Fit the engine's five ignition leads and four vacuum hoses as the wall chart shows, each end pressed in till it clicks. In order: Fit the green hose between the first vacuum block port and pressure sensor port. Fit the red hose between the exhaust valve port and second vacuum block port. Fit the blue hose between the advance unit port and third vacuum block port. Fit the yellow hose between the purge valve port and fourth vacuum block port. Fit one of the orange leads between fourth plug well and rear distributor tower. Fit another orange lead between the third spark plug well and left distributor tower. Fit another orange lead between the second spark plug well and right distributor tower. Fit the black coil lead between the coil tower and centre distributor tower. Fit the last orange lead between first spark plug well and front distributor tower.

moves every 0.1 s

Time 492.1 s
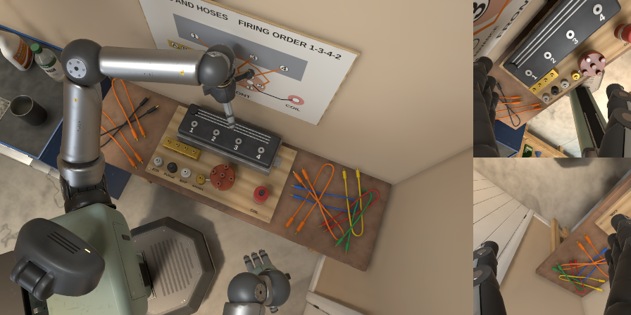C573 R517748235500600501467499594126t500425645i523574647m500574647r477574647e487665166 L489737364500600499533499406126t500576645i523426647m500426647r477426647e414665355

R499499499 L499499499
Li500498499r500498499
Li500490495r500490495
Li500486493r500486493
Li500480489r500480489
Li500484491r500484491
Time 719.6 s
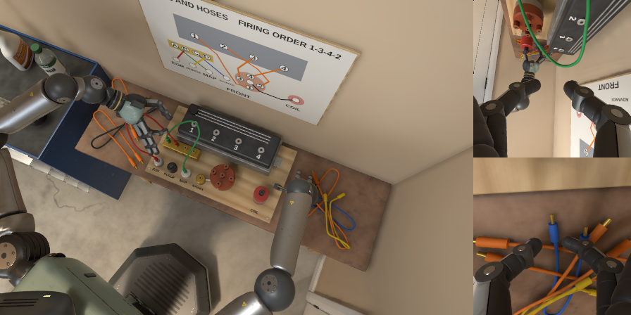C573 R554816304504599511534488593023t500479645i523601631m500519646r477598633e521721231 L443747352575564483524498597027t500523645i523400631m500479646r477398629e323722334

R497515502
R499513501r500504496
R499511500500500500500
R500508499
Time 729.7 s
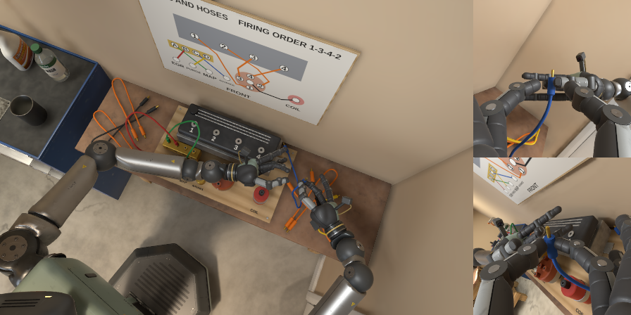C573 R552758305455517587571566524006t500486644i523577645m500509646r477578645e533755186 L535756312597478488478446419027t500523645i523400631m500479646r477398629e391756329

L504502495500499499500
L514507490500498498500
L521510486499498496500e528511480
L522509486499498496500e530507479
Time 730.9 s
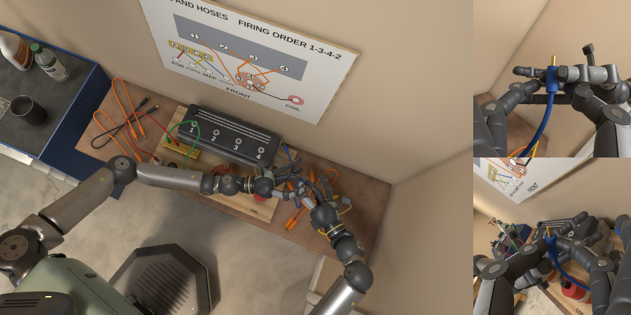C573 R552757305454517587571566524006t500487644i523577645m500511647r477578645e533755186 L549761305596473492478447418026t500523645i523400631m500479646r477398629e406761318

L499499501t500495500m500505500
hold
Lt500495500m500499500
Lt500495500m500499500
Lt500495500
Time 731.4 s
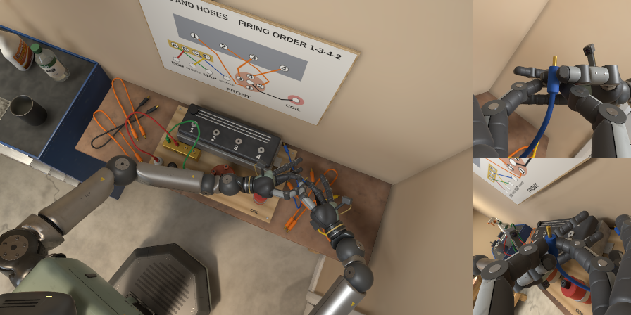C573 R552757305455517587571566524006t500487644i523577645m500510647r477578645e533755186 L549762305596473492478447418019t500517645i523400632m500481647r477398629e406761318

Lt500495500
Lt500495500
Lt500495500
Lt500495500
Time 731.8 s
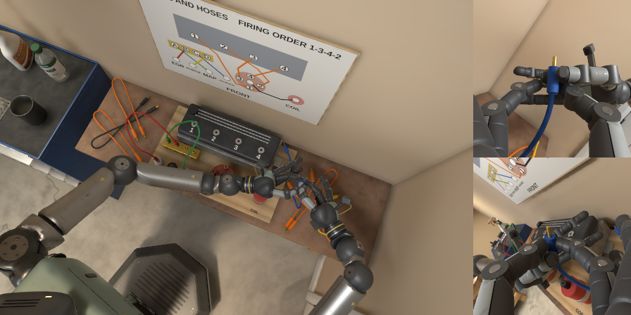C573 R552757305455517587571566524006t500487644i523577645m500510647r477578645e533755186 L549761305596473492478447418014t500512645i523400632m500481647r477398629e406761318

Lt500495498m500510497
Lt500482490i500500499m500531485r500503502
Lt500470479i500503502m500548467r500505505
Lt500463471i500505504m500552455r500506505
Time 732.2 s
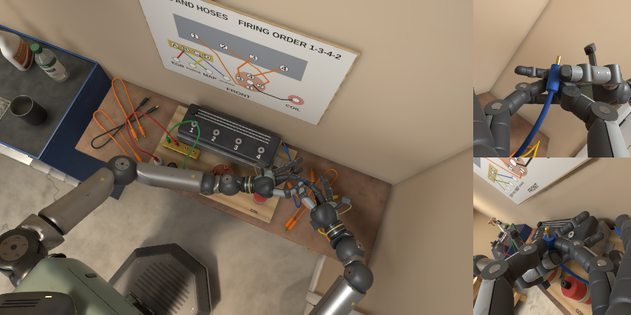C573 R552757305455517588572566524000t500490643i523577645m500502643r477578645e533755186 L549762305596473492478447418000t500505642i523403634m500493642r477400632e406761318

Rt500519490m500473482 Lt500470475i500506504m500541463r500506505
Rt500519490m500473482 Lt500471479i500504503m500539468r500506505
Rt500498502i500525484m500505504r500525484 Lt500508504i500489491m500494505r500494495
Rt500500502m500502503 Lm500496505
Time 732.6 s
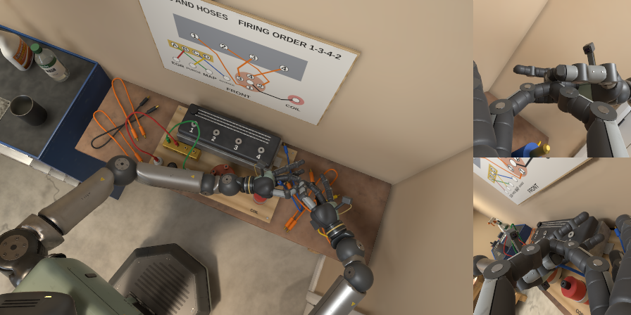C573 R552757305455517588571566524000t500490643i523581643m500503644r477582643e533755187 L549762305596473492478447418000t500504641i523409639m500493642r477405636e406761318

Lm500494504
Rt500503501m500500501 Lt500499500i500496496m500503499r500498498
Rt500505500 Lt500495499i500500499m500506498
Rt500504500 Li500501501m500507497r500501501
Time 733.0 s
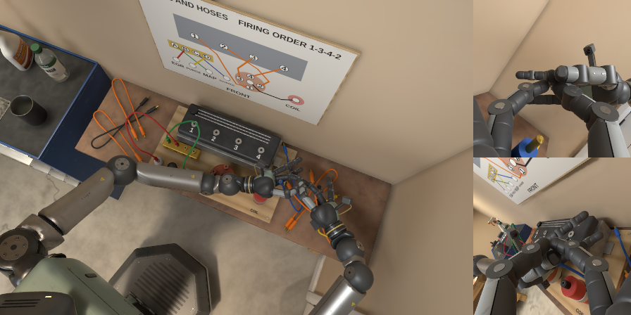C573 R552757305455517587571566524000t500490646i523602629m500504646r477602629e533755186 L549762305596473492478447418002t500509644i523401632m500489646r477399631e406761318

Rt500504498i500497503m500495498r500496503 Lt500496499r500503502
Rt500504498i500496503m500494498r500494505 Lt500499500i500495496m500504499r500499499
Ri500495504r500494505 Lt500484491i500498498m500528484r500501501
Ri500494505r500494504 Lt500470479i500502502m500545464r500506504
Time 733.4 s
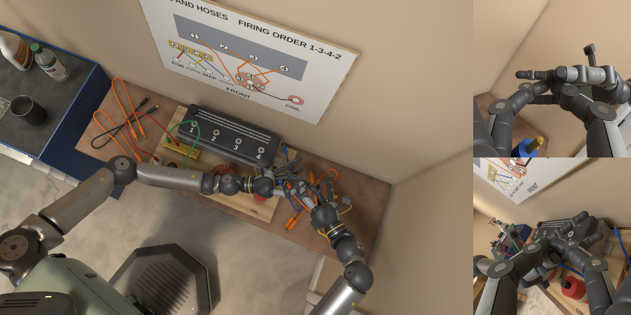C573 R552757305455517587571566524000t500490645i523598632m500504646r477598633e533755186 L549762305596473492478447418000t500506644i523400631m500490646r477399631e406761318

Rr500494504 Lt500465471i500506505m500551450r500506505
Ri500495503m500496498r500495504 Lt500503502i500497497m500499501r500498498
Rt500504498i500495503 Lt500504502i500498498m500500501r500498499
Lt500505502i500499499m500499501r500501501
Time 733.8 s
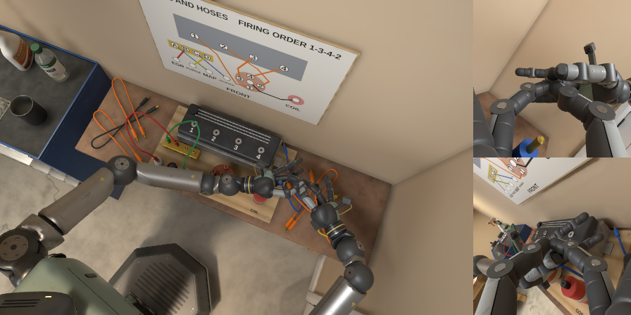C573 R552757305455517587571566524000t500490645i523592637m500503646r477592637e533755186 L549762305596473492478447418000t500505643i523402634m500491646r477401632e406761318

Rm500497498 Lm500501499r500504503
Rt500503498i500499501 Lt500499499m500505497r500502501
Rr500500499
Li500497497m500506498r500499499
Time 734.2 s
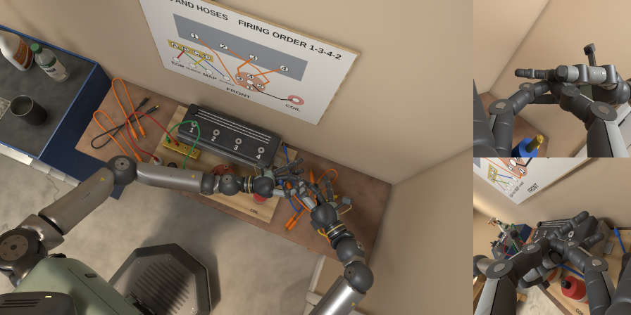C573 R552757305455517587571566524000t500489645i523591638m500503646r477591638e533755186 L549762305596473492478447418000t500506643i523405635m500490645r477404635e406761318

Rr500499500 Lt500498499m500507497
Rm500498499 Lt500497499m500508497
Lt500495499i500496497m500510496r500501501
Rt500503498 Lt500495498m500511495
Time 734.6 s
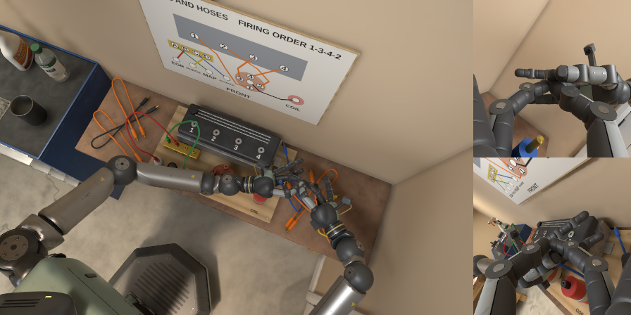C573 R552757305455517587571566524000t500489645i523591638m500503646r477590638e533755186 L549762305596473492478447418000t500506643i523406636m500491645r477404634e406761318

Lt500494498i500496497m500512495
Lt500494497m500514494r500501501
Lt500499500i500505504m500506498r500507505
Rt500502499 Lt500501501i500505504m500503500
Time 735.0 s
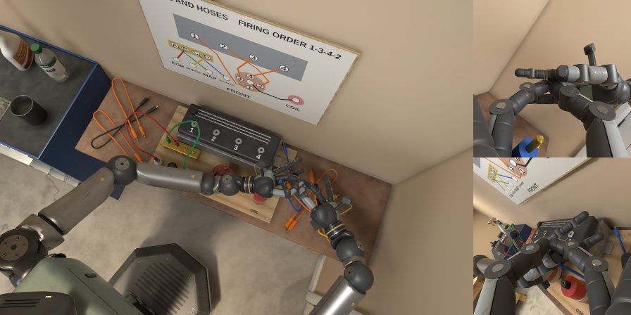C573 R552757305455517587571566524000t500489644i523591638m500503646r477590638e533755186 L549762305596473492478447418000t500505643i523402634m500491645r477406636e406761318

Rm500499499 Li500503502m500503499r500504503
Lt500495498i500500499m500511495
Lt500491496i500498498m500517492r500499499
Lt500494497i500495496m500512494r500498498
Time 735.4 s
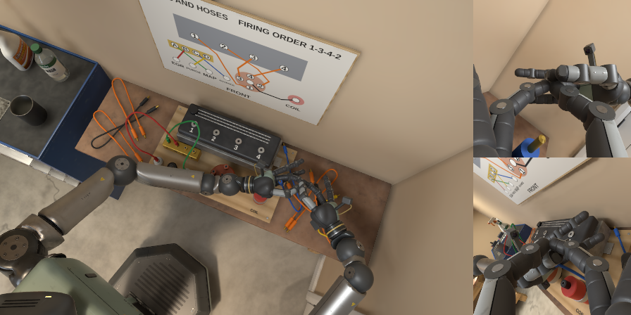C573 R552757305455517587571566524000t500489644i523591638m500503645r477590638e533755186 L549762305596473492478447418000t500505643i523409638m500491646r477410639e406761318

Lt500495498i500497497m500511496r500500499
Lt500501500i500499499m500503499r500504503
Lt500501500i500498499r500504502
Lt500500501i500496497r500502501
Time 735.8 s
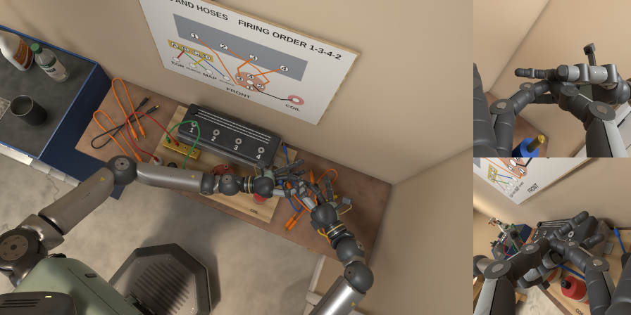C573 R552757305455517587571566524000t500489644i523591638m500504645r477590638e533755186 L549762305596473492478447418000t500506644i523410640m500491646r477411640e406761318

Lt500497499i500493495m500507497r500497498
Li500493495r500493496
Li500494495r500493496
Li500496496m500508497r500495497
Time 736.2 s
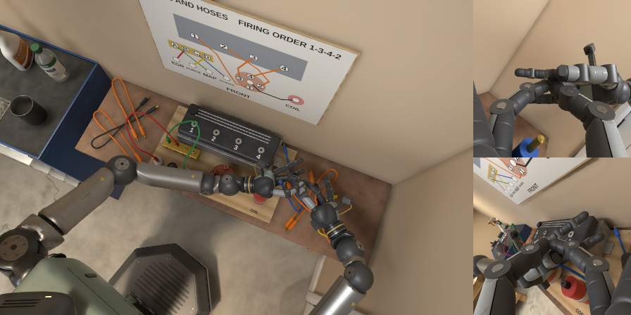C573 R552757305455517587571566524000t500489644i523591638m500504645r477590638e533755186 L549762305596473492478447418000t500506644i523404635m500491646r477406636e406761318

Lt500496498m500509496
Lt500495498m500510496r500498498
Lt500494497i500496497m500512495r500498498
Lt500499499i500501500m500505498r500502502
Lt500501500i500500499m500503499
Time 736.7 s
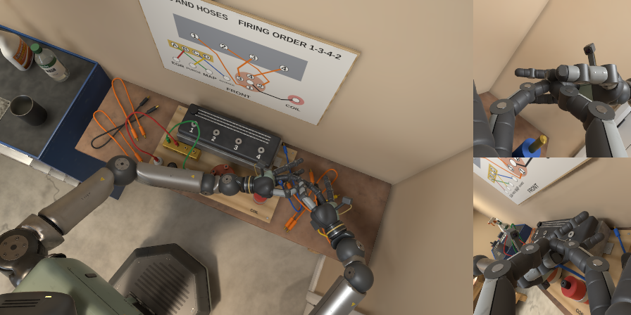C573 R552757305455517587571566524000t500489644i523591638m500504645r477590638e533755186 L549762305596473492478447418000t500505644i523405635m500491646r477406636e406761318

Lt500500501i500501500r500499499
Lt500497499i500503502m500507497r500498498
Li500500501
Li500499499r500499499
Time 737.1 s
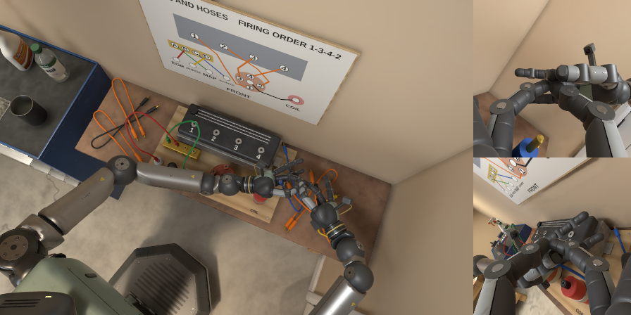C573 R552757305455517587571566524000t500489644i523591638m500504645r477590638e533755186 L549762305596473492478447418000t500506644i523407637m500491646r477405635e406761318

Li500497498m500508497
Lt500496498i500496497m500509496
Lt500495498m500510496
R499499495501500497500t500500499i500502499m500502500r500502499 Lt500495497m500512495
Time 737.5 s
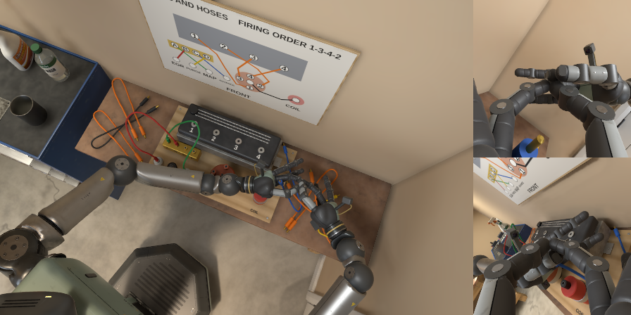C573 R552757305455517587571566524000t500489644i523591638m500504645r477590638e533755186 L549762305596473492478447418000t500505644i523404635m500491646r477405635e406761318

R502497489503501494500t500494500i500507495m500510501r500507496e498506496 Lt500498499i500502501m500506498r500506504
R507499482505502491500t500488500i500510492m500516501r500509493e498508489 Lt500499500i500503502m500503499
R509503476507502488500i500510492m500515501r500510492e498507479 Li500502501
R509507476507503486500m500511501 Li500503502r500502501
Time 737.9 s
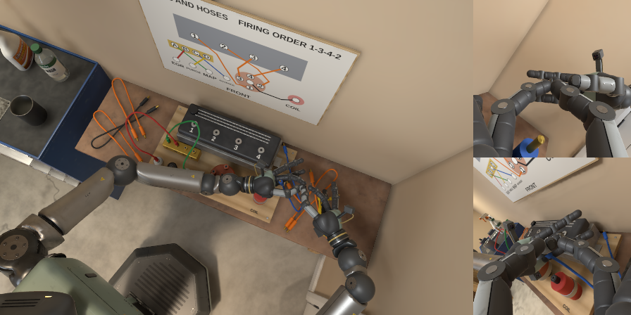C573 R555758298459517590580554527018t500481644i523599632m500517646r477598633e532758180 L549761305596473492478447418000t500506644i523406636m500492646r477410638e406761318

R507512480507503486500t500497500m500504500r500503498 Li500503502m500503499
R501515486508502486500r500504496 Li500504502r500499500
R493516492508502487500m500499500
R485518494508503487500
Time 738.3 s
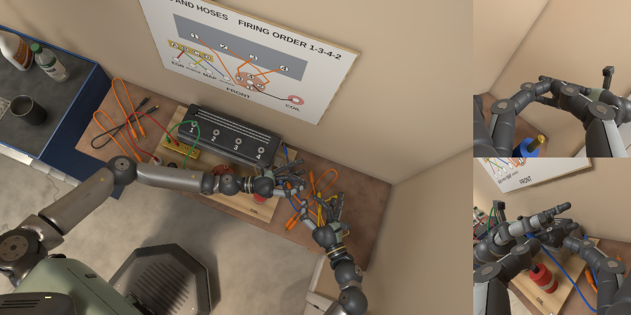C573 R557764292465514593590534528025t500478644i523603629m500521646r477601630e529763169 L549761305596473492478447418000t500506644i523410638m500491646r477409638e406761318

R479519492508503486500m500499500 Lr500499499
R476519490508503486500t500501501 Li500499500r500498498
R475520490508502486500m500499500
R479521493507502487500m500499500 Lr500501500
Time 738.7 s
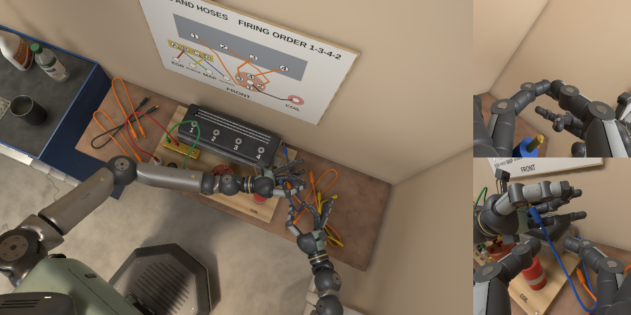C573 R548773289472510595596510527024t500478645i523603629m500520647r477603629e522771157 L549761305596473492478447418000t500506644i523409638m500491646r477408637e406761318

R484521495507503487500t500501500
R490522499508503487500
R493524504508502487500
R496520508507502488500
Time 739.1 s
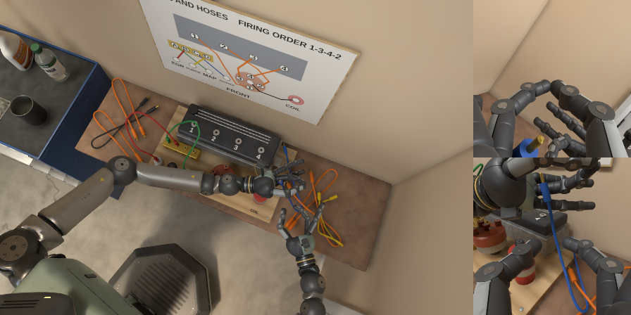C573 R543783288477505597596488523023t500479645i523603629m500519647r477603629e517777153 L549761305596473492478447418000t500506644i523409638m500491646r477410638e406761318

R497516509505502490500
R498510506503501494500
hold
hold
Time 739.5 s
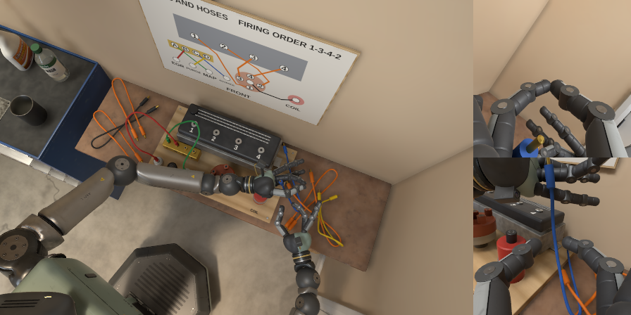C573 R543788291479501598595478521023t500479645i523603629m500519647r477603629e515780155 L549762305596473492478447418000t500506644i523409638m500491646r477410638e406761318

hold
hold
hold
hold
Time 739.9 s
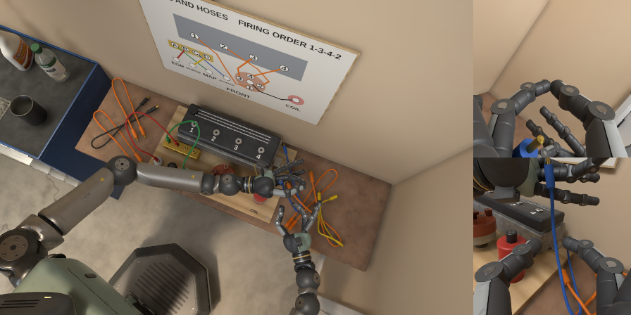C573 R543788291479502598595478521023t500479645i523603629m500519647r477603629e515780155 L549761305596473492478447418000t500506644i523409638m500491646r477410638e406761318

hold
hold
hold
hold
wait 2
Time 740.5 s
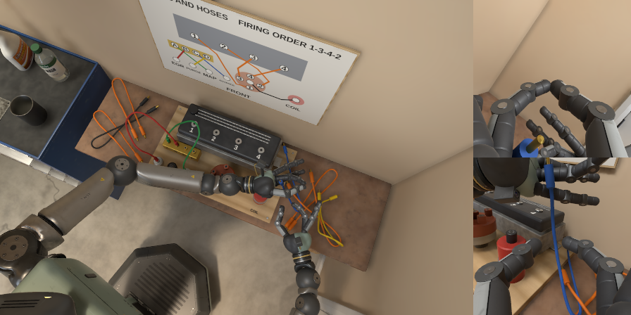C573 R543788291479502598595478521023t500479645i523603629m500519647r477603629e515780155 L549761305596473492478447418000t500506644i523409638m500491646r477410638e406761318

R497499508
R495499517
R494499522
R494499523
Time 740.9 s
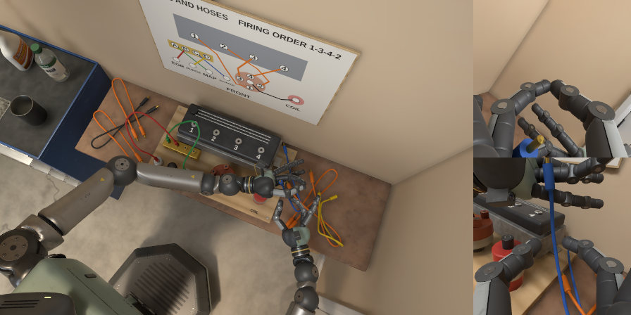C573 R542788297479501598595478521023t500479645i523603629m500519647r477603629e516782160 L549761305596473492478447418000t500506644i523409638m500491646r477410638e406761318

R495498521
R495498517
R497499512
R497499507
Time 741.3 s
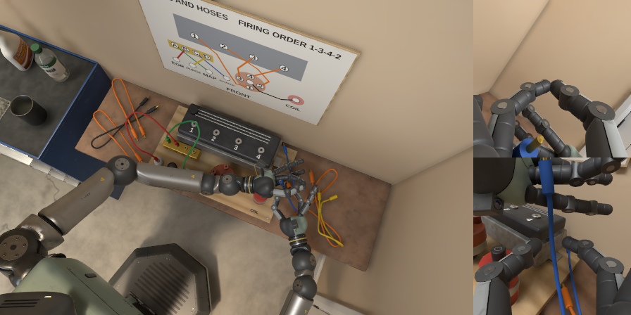C573 R541788305479502598595478521023t500479645i523603629m500519647r477603629e516784167 L549762305596473492478447418000t500506644i523409638m500491646r477410638e406761318

R498498504
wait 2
R498499499
Rt500502500m500498500
Rt500505500m500495500
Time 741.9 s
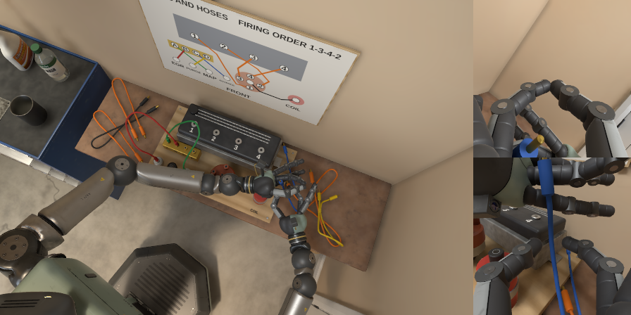C573 R541788306479502598595478521022t500479645i523603629m500519647r477603629e516784168 L549761305596473492478447418000t500506644i523409638m500491646r477410638e406761318

Rt500505500
Rt500505500m500495500
Rt500505500m500495500
Rt500505500m500495500
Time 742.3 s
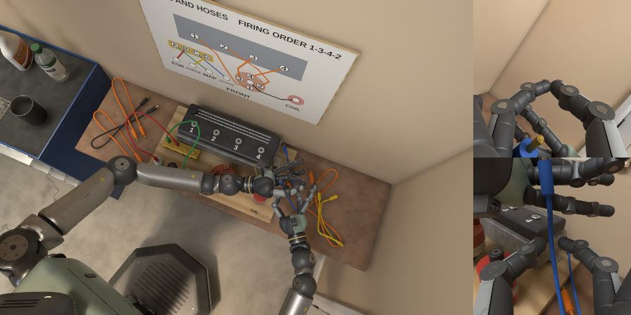C573 R541788306479502598595478521011t500484645i523603629m500514647r477603629e516784168 L549761305596473492478447418000t500506644i523409638m500491646r477410638e406761318

Rt500505500m500495500
Rt500505500m500495500
Rt500505500m500495500
Rt500506500m500494500
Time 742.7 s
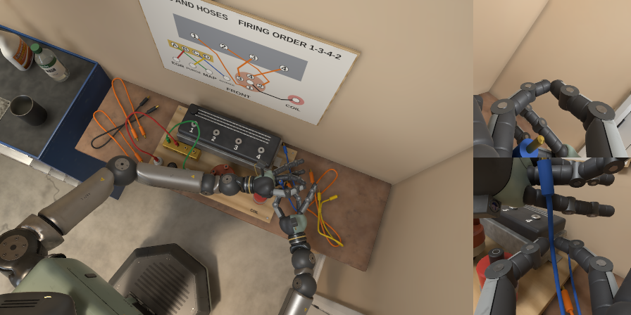C573 R541788306479502598595478521003t500488646i523603629m500509647r477603629e516784168 L549761305596473492478447418000t500506644i523409638m500491646r477410638e406761318

Rt500506499m500493499
Rt500507499m500492499
Rt500511495i500498502m500485493r500498502
Rt500519490i500494505m500474485r500496504
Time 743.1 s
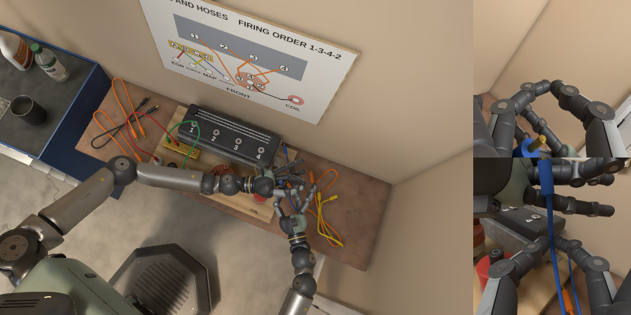C573 R541788306479502598595478521002t500489647i523603629m500509649r477603629e516784168 L549761305596473492478447418000t500506644i523409638m500491646r477410638e406761318

Rt500526486m500464477r500494505
Ri500494505r500494505
Ri500494505r500494505
Ri500494505r500494505
